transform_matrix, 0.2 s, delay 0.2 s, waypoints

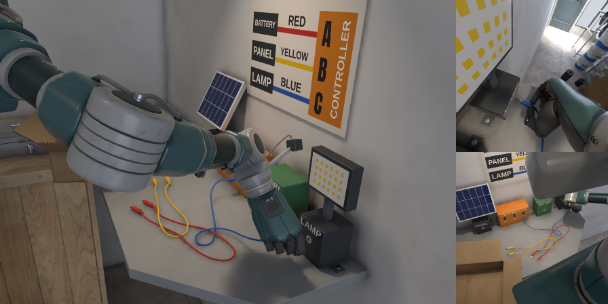R 518 -421 954, 36 9 -93, -14 -98 -15, 1, tips 18 34 106, 19 55 108, 6 45 63, -10 43 55, -22 42 50. Base. Camera 88 -869 1410, 48 79 -38, 86 -51 3
matrix: 0.922 -0.143 0.359 0.518 -0.187 -0.978 0.090 -0.421 0.339 -0.150 -0.929 0.954; gripper: 0.001; thumb: 0.018 0.034 0.106; index: 0.019 0.055 0.108; middle: 0.006 0.045 0.063; ring: -0.010 0.043 0.055; little: -0.022 0.042 0.050
base: 0.000 0.000 0.000

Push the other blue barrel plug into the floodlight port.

matrix: 0.963 -0.110 0.244 0.517 -0.092 -0.992 -0.084 -0.422 0.252 0.059 -0.966 0.952; gripper: 0.000; thumb: 0.020 0.044 0.101; index: 0.021 0.045 0.102; little: -0.022 0.041 0.051
